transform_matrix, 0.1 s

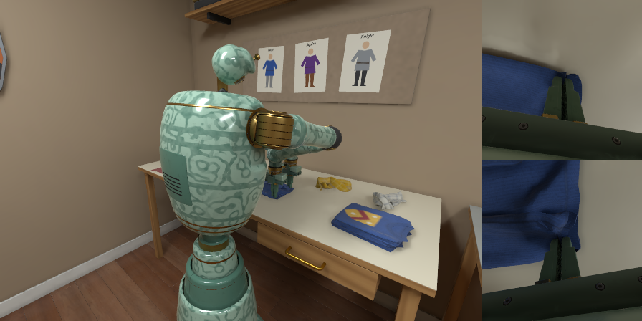R 383 0 817, 0 0 -100, 14 -99 0, 3. L 537 18 817, 0 -1 -100, 4 -100 1, 4. Base. Camera -465 -666 1320, 65 70 -29, 73 -68 -1
right matrix: 0.990 0.142 0.003 0.383 0.142 -0.990 -0.004 0.000 0.003 0.004 -1.000 0.817; gripper: 0.003
left matrix: 0.999 0.040 0.000 0.537 0.040 -0.999 -0.009 0.018 0.000 0.009 -1.000 0.817; gripper: 0.004
base: 0.000 0.000 0.000

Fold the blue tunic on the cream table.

right matrix: 0.990 0.143 -0.001 0.383 0.143 -0.990 -0.002 0.003 -0.001 0.002 -1.000 0.813; gripper: 0.006
left matrix: 0.999 0.041 -0.003 0.537 0.041 -0.999 -0.006 0.022 -0.003 0.006 -1.000 0.812; gripper: 0.005
